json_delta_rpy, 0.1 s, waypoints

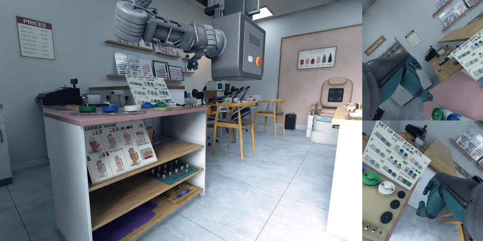R 544 -332 1102, 1 0 -100, 100 -1 1, 11, tips 17 29 107, 17 65 108, 7 44 74, -10 40 66. L 492 331 1232, 48 0 -88, -88 9 -48, 55, tips 15 1 124, 15 -95 126, 6 -43 74, -10 -40 66. Base. Camera -438 948 916, 65 -75 -15, -76 -65 0

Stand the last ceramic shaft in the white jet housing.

{"right": {"position": {"x": 0.1, "y": 0.7, "z": -0.8}, "grip": 0.12, "thumb": {"thumb_x": 0.2, "thumb_y": -0.6, "thumb_z": -0.2}, "index": {"index_x": 0.5, "index_y": -0.3, "index_z": 0.2}, "middle": {"middle_x": 0.0, "middle_y": -0.4, "middle_z": -0.4}, "ring": {"ring_x": -0.1, "ring_y": 0.3, "ring_z": -1.5}}, "left": {"position": {"x": 2.1, "y": -20.7, "z": -17.1}, "rotation": {"roll": 0.3, "pitch": 0.1, "yaw": 0.0}, "grip": 0.44, "thumb": {"thumb_x": 0.0, "thumb_y": -10.0, "thumb_z": -8.0}, "index": {"index_x": 0.0, "index_y": 11.0, "index_z": -10.0}, "middle": {"middle_x": 0.0, "middle_y": 0.0, "middle_z": 0.1}, "ring": {"ring_x": 0.0, "ring_y": 0.0, "ring_z": 0.1}}, "base": {"forward": 0.4, "left": 0.0, "turn_left": 0.0}}
